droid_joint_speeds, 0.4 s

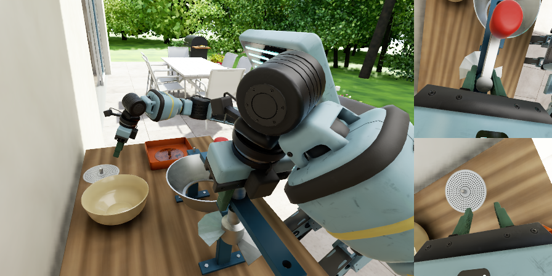R joints 128 49 -79 73 74 -85 -142, 694 -406 75, 37 -8 -93, -25 -97 -2, 49. L joints 148 43 -68 85 -61 111 -33, 506 225 290, 0 -34 -94, -100 0 0, 28. Torso joints 253. Base. Camera 660 491 544, -32 -84 -43, -94 34 4

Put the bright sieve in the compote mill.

[-0.01, -0.07, 0.00, -0.08, -0.01, 0.03, -0.04, 0.56, 0.00, 0.00, 0.00, 0.00, 0.00, 0.00, 0.00, 1.00, 0.000, 0.000, 0.000, 0.000]
